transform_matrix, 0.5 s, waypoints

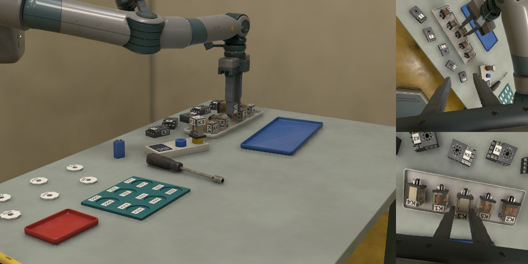R 769 -179 851, 0 0 -100, 62 79 0, 34. L 515 -109 1063, 33 -40 -85, 34 -79 51, 56. Camera 343 -2063 1340, 16 95 -28, 99 -16 1
right matrix: -0.787 0.617 -0.002 0.769 0.617 0.787 0.000 -0.179 0.002 -0.001 -1.000 0.851; gripper: 0.034
left matrix: 0.881 0.336 0.333 0.515 0.455 -0.794 -0.403 -0.109 0.129 0.506 -0.853 1.063; gripper: 0.056

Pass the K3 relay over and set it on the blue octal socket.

right matrix: -0.317 0.915 -0.249 0.686 0.937 0.343 0.066 -0.211 0.146 -0.212 -0.966 0.909; gripper: 0.024
left matrix: 0.839 0.376 0.393 0.516 0.537 -0.688 -0.489 -0.151 0.086 0.621 -0.779 1.047
